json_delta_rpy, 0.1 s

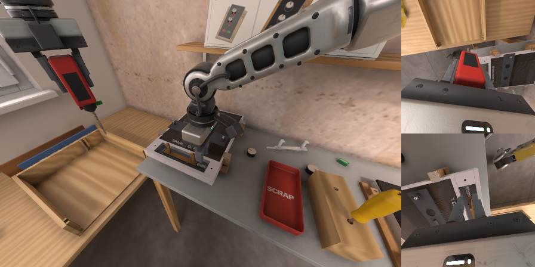R 385 -4 129, 0 0 -100, -89 45 0, 21. L 451 302 310, 0 0 -100, 65 -76 0, 42. Base. Head 0 40. Camera 125 0 427, 76 0 -64, 0 -100 0

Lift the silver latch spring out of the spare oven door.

{"right": {"position": {"x": 0.1, "y": 0.0, "z": -8.0}}, "left": {"grip": 0.29}}
